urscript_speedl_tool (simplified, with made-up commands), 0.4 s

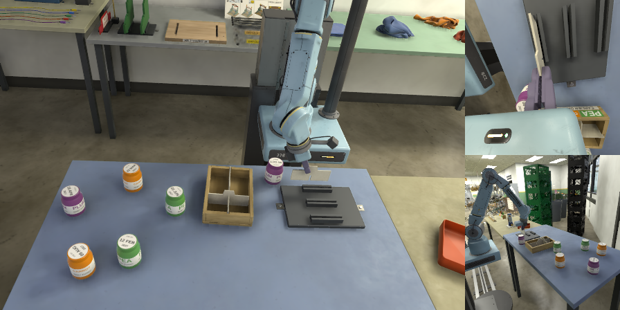R 274 699 827, 41 91 2, 4 1 -100, 2. Camera 803, 5 63 78, 100 -7 0

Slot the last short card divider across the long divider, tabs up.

speedl(in_tool([-0.176, 0.004, -0.153, -0.03, 0.00, 0.05]), a=5)
rq_move(255)
